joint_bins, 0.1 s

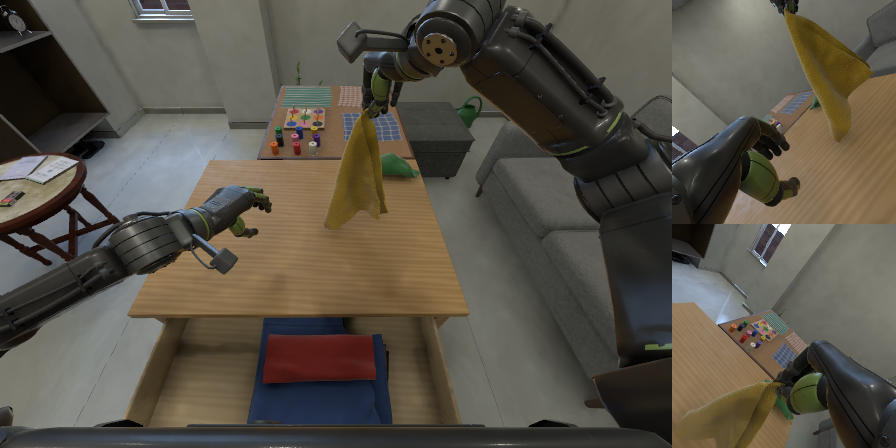R joints 89 30 -60 103 54 -87 50, 553 -64 1117, 25 7 -96, 93 25 26, 0, tips 14 44 122, 22 51 126, 4 45 124, -13 47 121, -28 49 110. L joints 31 64 -41 137 28 -52 47, 450 168 929, 41 -19 -90, -81 38 -45, 40, tips 15 -19 124, 21 -74 125, 4 -75 125, -12 -75 122, -28 -76 109. Torso joints 370. Base. Head 0 50. Camera 99 1 1334, 64 0 -77, 0 -100 0

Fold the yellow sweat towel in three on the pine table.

128 128 128 128 128 128 128 0 128 128 128 128 128 128 128 128 128 128 128 128 128 128 128 128 128 128 128 128 128 128 106 128 128 128 128 128 128 128 128 128 128 128 128 128 128 128 128 128 128 128 128 128
